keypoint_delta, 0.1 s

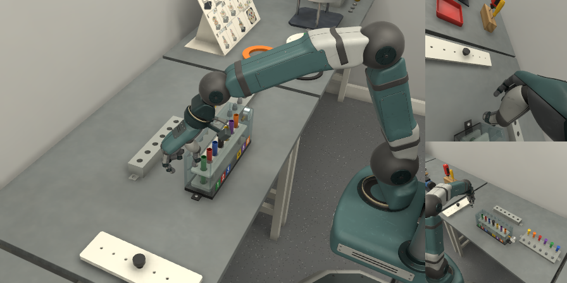R -59 775 890, 14 98 16, -96 17 -22, 26, tips 15 18 124, 16 76 125, 6 43 74. Base. Camera 938, 1 62 79, 100 -2 0

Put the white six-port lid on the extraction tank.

R476513445497497513509498505t500500500i500500500m500500500 B500500500
